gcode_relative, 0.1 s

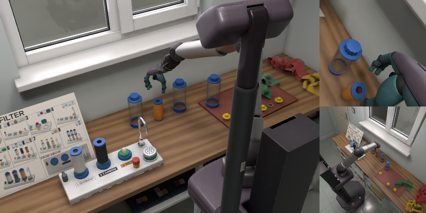R 646 11 982, -1 0 -100, 88 48 -1, 58, tips 15 10 124, 24 83 125, 6 83 125, -10 40 66, -22 39 59. Base. Camera -507 595 1868, 70 -37 -61, -49 -87 -4

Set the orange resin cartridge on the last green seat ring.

G91 G1 X0.2 Y-1.0 Z-4.6 A0.1 B-0.2 C0.3 S57.8
